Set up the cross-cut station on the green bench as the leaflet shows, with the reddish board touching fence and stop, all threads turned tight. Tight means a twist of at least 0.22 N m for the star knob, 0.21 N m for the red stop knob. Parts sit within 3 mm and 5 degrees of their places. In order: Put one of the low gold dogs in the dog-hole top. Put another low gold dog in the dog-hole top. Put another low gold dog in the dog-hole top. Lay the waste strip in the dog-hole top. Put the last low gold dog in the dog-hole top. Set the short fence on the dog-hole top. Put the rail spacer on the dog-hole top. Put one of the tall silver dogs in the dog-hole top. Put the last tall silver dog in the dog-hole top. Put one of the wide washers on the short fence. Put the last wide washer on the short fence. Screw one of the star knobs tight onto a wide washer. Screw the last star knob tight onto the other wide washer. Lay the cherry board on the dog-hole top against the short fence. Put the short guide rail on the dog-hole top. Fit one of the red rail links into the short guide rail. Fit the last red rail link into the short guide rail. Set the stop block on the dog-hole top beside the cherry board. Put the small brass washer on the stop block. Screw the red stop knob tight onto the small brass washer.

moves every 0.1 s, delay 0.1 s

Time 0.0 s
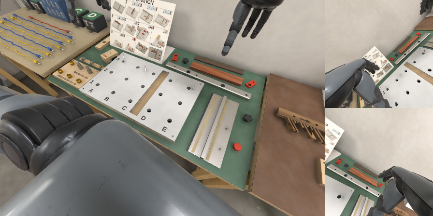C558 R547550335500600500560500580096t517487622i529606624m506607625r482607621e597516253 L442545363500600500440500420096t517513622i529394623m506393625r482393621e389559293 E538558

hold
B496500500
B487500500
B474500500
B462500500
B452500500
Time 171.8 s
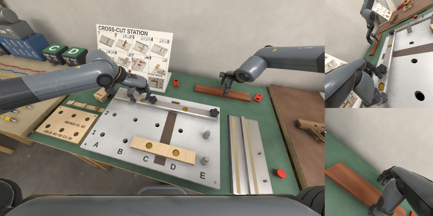C553 R582621376501600501524499597068t517504624i527589625m506589625r484590621e610528283 L475608344502600499409501458024t516484623i526430624m506456575r487460567e384553279 E500553

R502500499 L526500499i501490500
L521499488i501494500
R499499500 L514499480
L502500478i500501500
R499499500 L492500480i500504500
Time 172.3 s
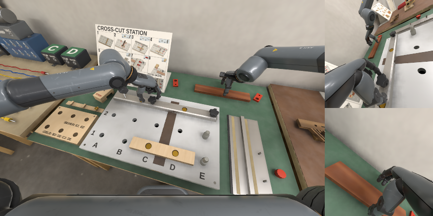C553 R582621376501600501524499597068t517504624i527589625m506589625r484590621e610528282 L485608342501600498409500458030t516484623i527418625m506456575r487460567e387556284 E500553

L484500487i500505500
L478501494i499509500
L476500507i499511500
R498500501 L478500519i499511499
L487500529i499507499
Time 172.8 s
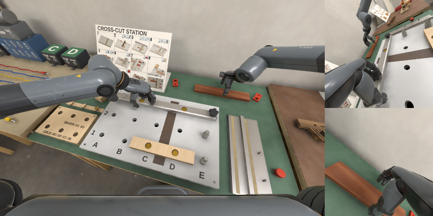C553 R582621376501600501524499597068t517504624i527589625m506589625r484590621e609528283 L477609336502600498409501460029t516484623i526421625m506456575r487460567e381553277 E500553

R500503503 L502502529
L515502521i500496500e514506519
L522501511i501494501e515506519
R501499498 L524501499i501492501e512505515
L522500488i501492501
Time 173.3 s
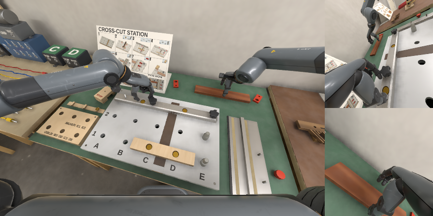C553 R582623376501600501524499597068t517504624i527589625m506589625r484590621e610528283 L479610346501600498409501458024t516484623i526431624m506456575r487460567e386556282 E500553

L516500479i501493501
L506500476
R499499499 L493500478
L484500483i500503500
L479500494i500503500
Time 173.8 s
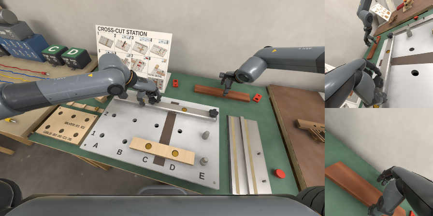C553 R582622376501600501524499597068t517504624i527589625m506589625r484590621e609528283 L484609338501600499409501458029t516484623i527420625m506456575r487460567e385556281 E500553

L478501504i500506499
L480500514i499507499
L483500525i499507499
L494501529
R500502503 L507502526i500497501
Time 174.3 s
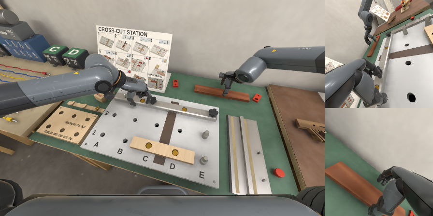C553 R582622376501600501524498597068t517504624i527589625m506589625r484590621e610528284 L474609340502600499409501459025t516484623i526428624m506456575r487460567e382553277 E500553

L518501517i501495501
R502500499 L524500508i501494501
L524500497i501493501
L522500489i501493501
R500499499 L519501488e505501506
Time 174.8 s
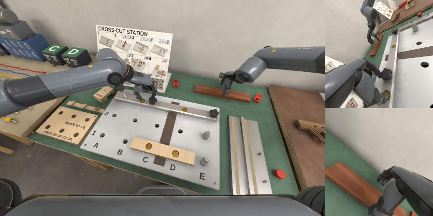C553 R582622376501600501524499597068t517504624i527589625m506589625r484590621e610528282 L481610347501600499409500458026t516484623i526426625m506456575r487460567e388557284 E500553

L516502489i500496500
R500499499 L508500497i500501500
Li500502500
Li500503500
hold
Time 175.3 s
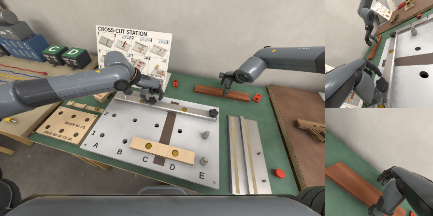C553 R582622376501600501524499597068t517504624i527589625m506589625r484590621e610528283 L487610344501600499409500458029t516484623i526421625m506456575r487460567e389558286 E500553

hold
hold
L500500500500494500500
L499500501500488500500t501498501i500504500
L499500500501491500500t500492501i499510500
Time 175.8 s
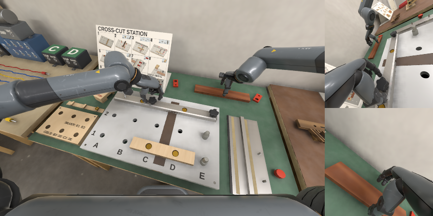C553 R582622376501600501524499597068t517504624i527589625m506589625r484590621e610528283 L487610344501600499411500455028t516484623i526423625m506456575r487460567e389558286 E500553

Lt501489500i499513499
L500500500500500500500t500496500i499507499
Lt501499499
Lt501488497i499513496m500500499r500500499
L500499500t502475494i498523492m500500497r500500497
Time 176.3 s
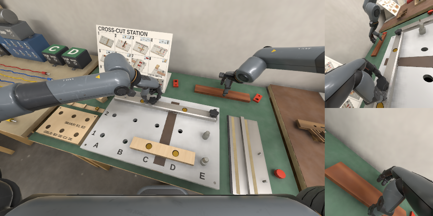C553 R582622376501600501524499597068t517504624i527589625m506589625r484590621e610528283 L487610344501600499414501448020t516481624i525432625m506456575r487460567e389558285 E500553

Lt503466490i497530488
Lt504468490m500500497r500500497
L500499500i498530487m500500497r500500497
Lm500500497r500500497
Lm500500497r500500497
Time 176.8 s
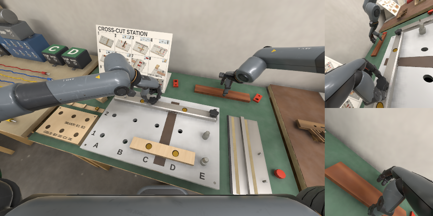C553 R582622376501600501524499597068t517504624i527589625m506589625r484590621e610528283 L487610344501600499415501448017t515478623i525434625m506456571r487460563e389558285 E500553

L501498500m500500497r500500497
hold
Lt506469490m500500497r500499498
hold
hold
L501499500500512500500m500499498r500499499
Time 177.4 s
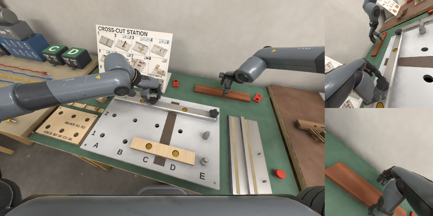C553 R582622376501600501524499597068t517504624i527589625m506589625r484590621e610528283 L487610344501600499415501448017t515478623i525434625m506456566r487459558e389558285 E500553

L501499500500523500500
L502499500500527500500
L502499497500528500500t506472491r500499499
L501499496500528499500
L501499496499528499500
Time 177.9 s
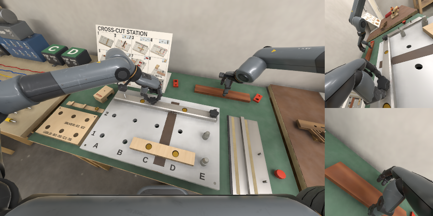C553 R582622376501600501524499597068t517504624i527589625m506589625r484590621e610528282 L488610344501600500401501483015t516476623i525434625m506455564r487458557e392558288 E500553

L501498496499528500500
L501498495500528500500
L500499494500521500500
L499499494499514500500t501472490e509499507
L498498494499511501500
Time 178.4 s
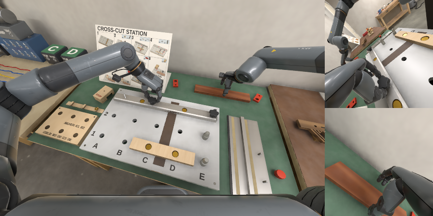C553 R582623375501600501524499597068t517504624i527589625m506589625r484590621e609528282 L489610344502600500404502530014t519476623i525434625m506455564r486457557e399561294 E500553

L499499498500500500500
hold
hold
hold
hold
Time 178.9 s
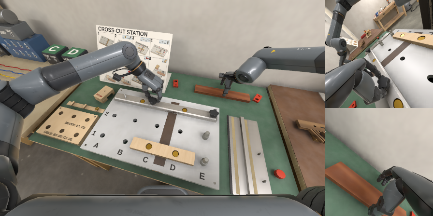C553 R582623376501600501524499597068t517504624i527589625m506589625r484590621e610528283 L489611345503600500405503532014t518475623i525434625m506455564r486457557e400561296 E500553

R500500499 Lt501474492i498528488
R503506497 L499499498t500487497i499514496
R505514496t500501500i500497500m500497500r500498500 Lt500501500i500500501
R503516497t500507500i499492500m500492500r501492500 Li500499500
R501514499t500511500i499488500m500488500r501488500 L499499498t500501500i500499500
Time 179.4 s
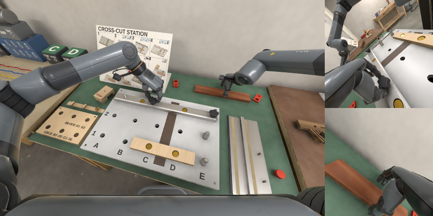C553 R583626375501600501524499597068t517504624i527589625m506589625r484590621e610530283 L489611345503600500406503533015t517476623i525434625m506455564r486457557e401561296 E500553

R500508500t500510500i499488500m500488500r501488500 Lt500501500i500498499
R500502500t500510500i500495500m500495500r501490500 Lt501502499i500497499
Rt501503500i500498500m500500499r500499500 Lt501508500i501491500m500501504r500501504
Rt501514498i500494499m500498499r500498499 L499498499t500507500i501491500m500500506r500501505
Rt502524496i499488498m500495498r500497499 L498486500t499505500i500494500m500500506r500501505
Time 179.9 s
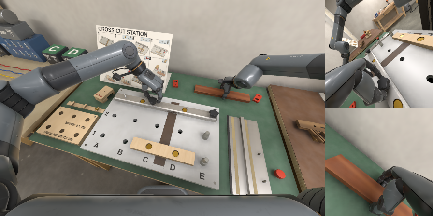C553 R584630375501600501524499597052t516511624i526579625m506579625r485578622e609531285 L489610344503600500406503533021t518480623i526429625m506455564r487458557e401561296 E500553

Rt502526496i499486498m500493499 L495472501500498500500t499501500m500500506r500501505
Rt502528495i499484498m500490499 L483463504500493500500m500500505r500501505
R500500500 L469461507500487500500
Ri499484497 L456467510500482500500m500500502
R499500500 L447477512499479501500r500500501e471481471
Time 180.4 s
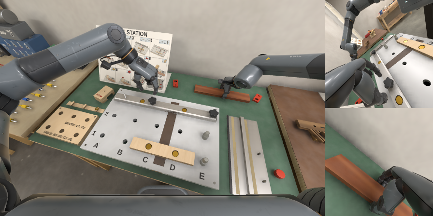C553 R583630375501600501524499597049t517512624i526578625m506578625r485579621e609531285 L481595346503600500403502523029t517485623i526423625m506456574r487460566e395554292 E500553

R499498500 L444486513499477501500e473482467
R499494500 L444490514500477500500m500500501e476485467
R500483498 L443494514500477500500e481485470
R498471494500500500500 L441496514500476501500
R493462481 L442498513500476501500
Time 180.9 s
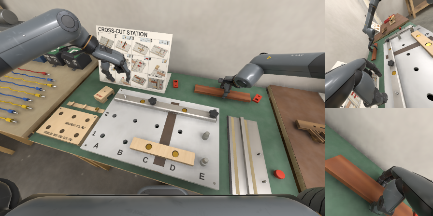C553 R583627375501600501524499597049t516512624i526578625m506578625r485578621e610530283 L451588353502600501402502480029t517484623i526423625m506456575r487460566e381545274 E500553

R489457468 L442498513500477500500
R488458460 L442500513500477500500
R488460458500500500500 L442501513500476501500
R488462459 L442503514499476501500
R488466462 L442504515500476500500
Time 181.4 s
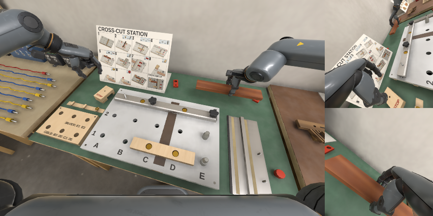C553 R579605358501600502524498597049t516512624i526578625m506578625r485578621e618523264 L418587361501600500421501438029t517484623i526423625m506456575r487460566e376540262 E500553

R490474470 L443505514500476500500e499494494
R493482478 L442505514500477500500
R497491488 L445504514500478500500
R499497497 L449506513500479501500
L460506510500483501500
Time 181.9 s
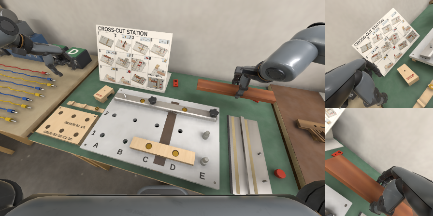C553 R575592343501600502524498597049t516512624i526578625m506578625r485578621e622524249 L387589368502600500456501410029t517484623i526423625m506456575r487460566e375538259 E500553

L473504507500488500500
L487502503
hold
L500500500500500501500
hold
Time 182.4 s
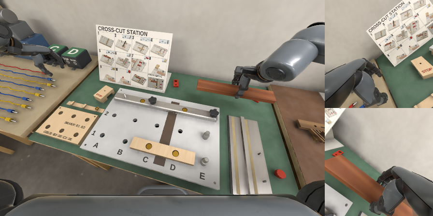C553 R574592343501600501524498597049t516512624i526578625m506578625r485578621e622524249 L374591371502600500473500404029t517484623i526423625m506456575r487460566e375540260 E500553

hold
hold
hold
R500497500e500496500 L501497499e500496499
R500491500e500490500 L501491499e500490499
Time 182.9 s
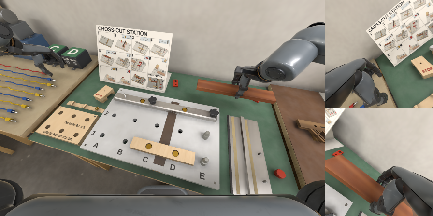C553 R575592343501600501524499597049t516512624i526578625m506578625r485578621e622524249 L373591371501600500473500404029t517484623i526423625m506456575r487460566e375540260 E500553

R500483500e500483499 L500484500e500484499
R500478499e500480498 L499478500e500480500
R500474499e500480498 L500475499e500479500
R500477499e500481499 L500478499e500480499
R500480500e500481500 L500480500e500481500
